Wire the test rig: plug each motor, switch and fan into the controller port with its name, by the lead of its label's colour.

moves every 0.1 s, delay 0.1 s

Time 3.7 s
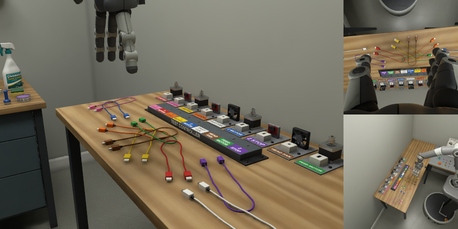C518 R474528447500600500459500591152t500408676i530590678m500590678r470590678e406403402

hold
Ri500503499r500503499
Ri500513494r500513494
Ri500520490r500520490
Ri500527483r500527483
Ri500521485r500521485
Ri500514489r500514489
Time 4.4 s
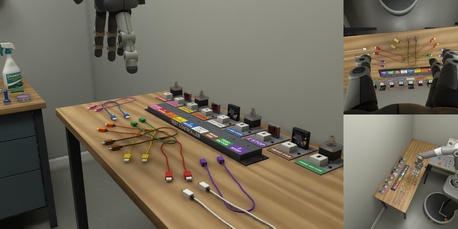C518 R474528447500600500459500591152t500407676i530614665m500590678r470614665e406403402

Ri500507494r500507494
hold
Rt500501500m500499500
R500498500t500509500m500491500
R500495500t500512500m500488500
R500495500t500511499m500489499
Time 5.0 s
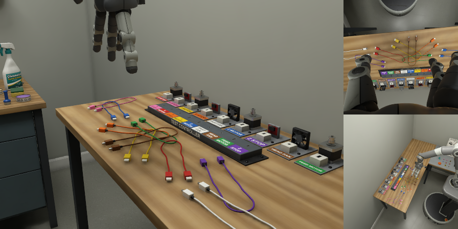C518 R474528447500600500459500591148t500413677i530624657m500584679r470624657e406403402

Rt500509499m500490499
Rt500507500m500489500
Rt500507500m500488500
Rt500507500m500488500
Rt500507500m500488500
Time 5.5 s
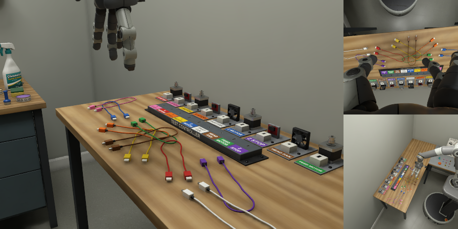C518 R474527447500600500459500591119t500425676i530624657m500568678r470624657e405403402

Rt500508500m500488500
Rt500508499m500488500
R500498500t500509500m500488497
R500492500t500509500m500488492e500492500
R500484500t500510500m500487486e500483500
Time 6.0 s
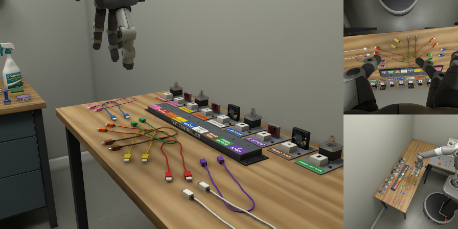C518 R474527447500600500459500591090t500436676i530624657m500549677r470624657e405403402

R500477500t500510500m500488486e499478500
R500474499t500510499m500489490e498478499
R500476500t500510495m500490495e499479499
R500479500t500512490m500491499e500480500
R500481500t500512485m500495500e500480500
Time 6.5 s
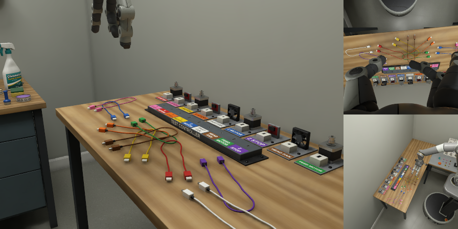C518 R474515447500600500459500591056t500450675i530624657m500529660r470624657e405392401

R500480500t500513486m500495500e500480500
R500481500t500510491m500495500e501480500
R500481500t500508496e501480500
R500482500t500506500e501480501
R500487500t500505501e503482502
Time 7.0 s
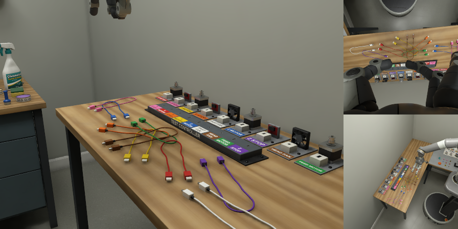C518 R474504447500600500459500591029t500468657i530624657m500521660r470624657e405381401

R500494500t500507501
hold
R500500499t500502500
Rt500502499i500498502m500495498r500498502
Rt500502500i500501500m500501500r500501500
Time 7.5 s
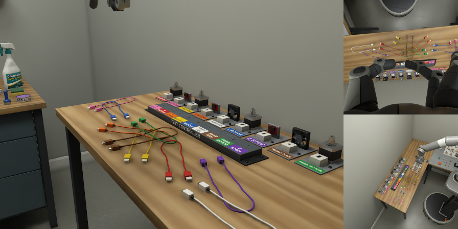C518 R474501447500600500459500591021t500476658i530624657m500520660r470624657e405376402

Rt500503498i500498502m500495497r500498502
Rt500501500i500500499m500502501r500500499 B507500503
B518500509
Ri500504496r500504496 B531500516
Ri500505496r500505496 B541501522
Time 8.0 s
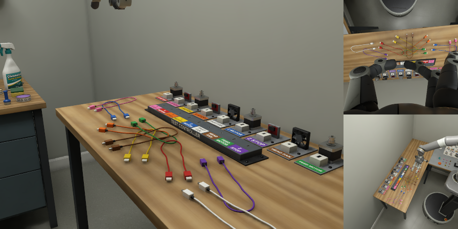C518 R476500449500600500458500591018t500478658i530620661m500518660r470620661e408376403

R501501502 B551501527
B557502530
B561502532
B563502532
B562502530
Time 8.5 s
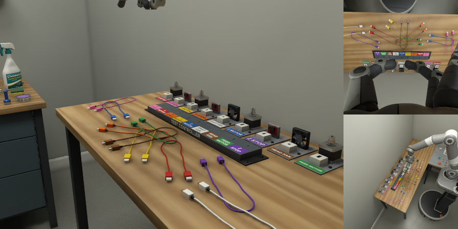C518 R493500474500600500449500586019t500477658i530625657m500519660r470625657e430376422

B558502529
B551501526
B542501521
B532501516
R499499498 B519500510
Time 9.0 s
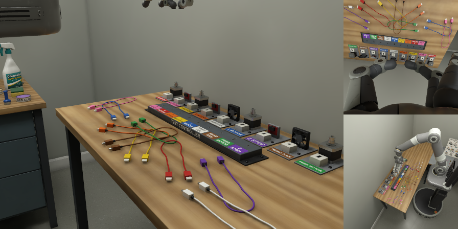C518 R509501502500600500440500580019t500477658i530625657m500519660r470625657e452376443

B507500503
hold
hold
hold
hold
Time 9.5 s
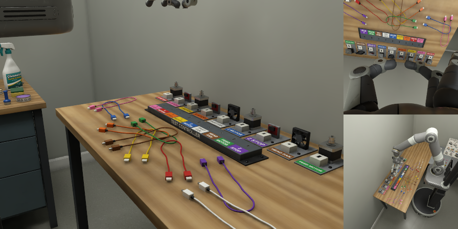C518 R511500506500600500439500579019t500477658i530625657m500519660r470625657e455376446

hold
hold
R504496492498499496500
R510495482495497491500
R514506469493495487500
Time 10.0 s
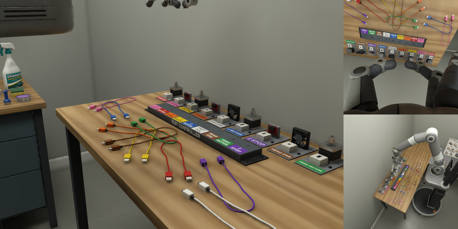C518 R512500505502600499438502578019t500477658i530625657m500520660r470625657e454376446

R517520458492493485500
R518532453495490486500
R515539453498487488500
R511542453501485490500
R508543455504483493500
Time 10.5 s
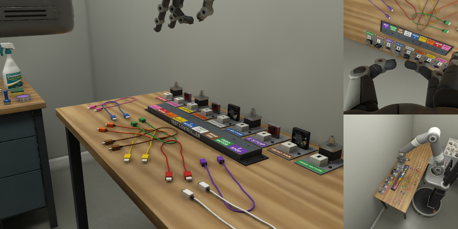C518 R522512483527596492430525567019t500477658i530625657m500520660r470625657e451374443

R505544459506482496500
R503543462508481498500
R502542463509480500500
R501543463509479502500e552524495
R501545463509478505500e560533491
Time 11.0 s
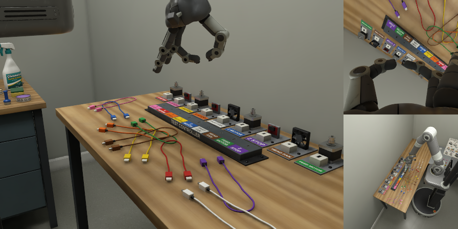C518 R525535462532594514413524543019t500477658i530625657m500520660r470625657e465380444

R500547465510477507500e564541483
R498548466510477509500e563547475
R497546468509478511500e557551475
R497543472508478512500e549553480
R497536479506481510500e537548488
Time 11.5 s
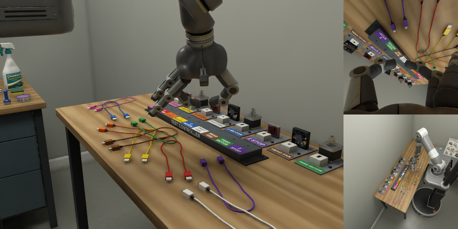C518 R525560444507592539400506504019t500477658i530625657m500520660r470625657e498402435

R497528485504486508500
R498518491502491505500
R499510495501495503500
R500504498
R500502500500499500500
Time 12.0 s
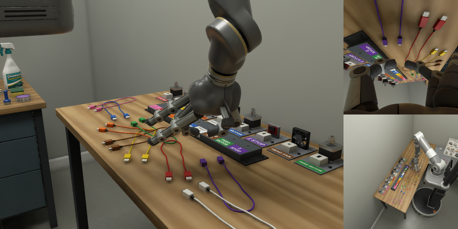C518 R523574437484588545402492480019t500477658i530625657m500520660r470625657e511420432

hold
hold
hold
R501506495505501502500
R502514491511502504500
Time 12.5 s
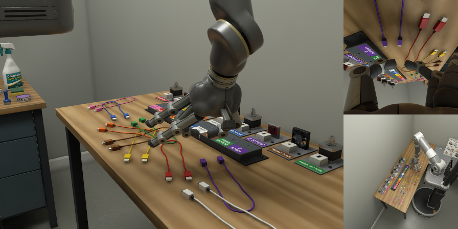C518 R523575437483587545403492479019t500477658i530625657m500520660r470625657e511421432

R503520488513502505500
R503521488513502505500
R501521492510502504500
R500521495506501502500
R500518497503501501500
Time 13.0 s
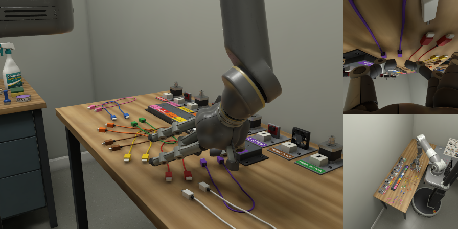C518 R524585432477575563403487480019t500477658i530625657m500520660r470625657e519439415

R500514499
R500509500
R500505500
hold
hold
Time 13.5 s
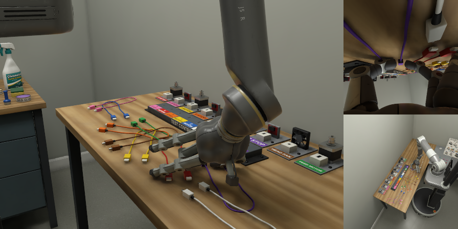C518 R524590431478573564403488481018t500478658i530625657m500520660r470625657e520446412

hold
R499502501t500504501m500496500
Rt500505500m500495500
R499502501t500505500m500495500
Rt500505500m500495500
Rm500495500
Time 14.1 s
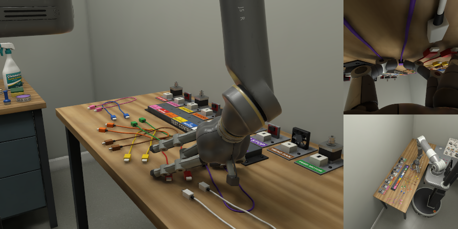C518 R525590431478574564403488481012t500480658i530625657m500515660r470625657e520446412

Rt500504500m500495500
Rt500501500m500499500
Rt500503498i500498502m500494497r500498502
R498501501t500504498i500496503r500496503
R498498501i500496503r500496503
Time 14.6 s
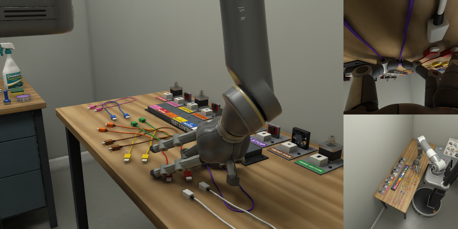C518 R525590431478573564403488481006t500482658i530624657m500511660r470624657e520446412

R498493501i500496504m500494497r500496503
R499487500t500505497i500493505m500493496r500493505
R500481500i500492506m500492496r500493505
R500479500t500506497i500492506m500491495r500492506
R500480500i500492505r500492505
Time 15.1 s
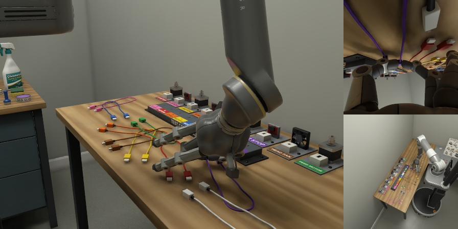C518 R524585431478573564403487481005t500483658i530615664m500511660r470616664e519441413

R499488500i500492505r500492505
R500496500i500492505r500492505
Ri500492505r500492504
Ri500492505r500492504
R500499500500499499500i500493504r500493504
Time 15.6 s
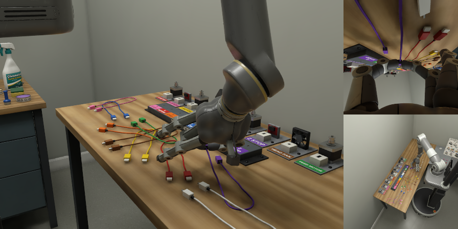C518 R524580431477573564403487481005t500483658i530604672m500511660r470604671e518436414

R501495501495497496500
R502491501489496492500r500495503
R505490504483495486500t500507496m500490494
R509491506478494482500t500508495i500499500m500488493r500498501
R512492508475494480500t500509495m500486492
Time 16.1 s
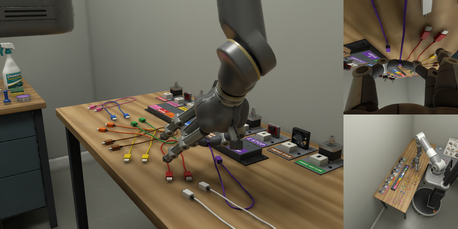C518 R526577432485584552403496477005t500483658i530597676m500511660r470596676e514426423

R514493509473495481500t500511494i500499500m500483490
R515494510472497484500t500512493i500499500m500482489
R516494511473499487500t500513492m500481488e475486553
R517495512473499489500e476495553
R518495513473499491500
